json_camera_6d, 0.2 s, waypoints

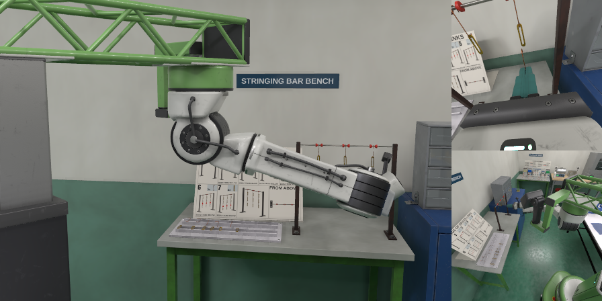R 490 106 1512, 14 0 99, 99 1 -14, 0. Base. Camera 1337, 0 -99 -14
{"arm": {"position": [0.490, 0.106, 1.512], "rotation": [0.014, -1.000, -0.004, 0.990, 0.014, -0.143], "gripper": 0.000}, "base": [0.000, 0.000, 0.000]}

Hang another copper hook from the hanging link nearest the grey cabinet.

{"arm": {"position": [0.491, 0.105, 1.515], "rotation": [0.015, -1.000, -0.003, 0.989, 0.015, -0.147], "gripper": 0.000}, "base": [0.000, 0.000, 0.000]}
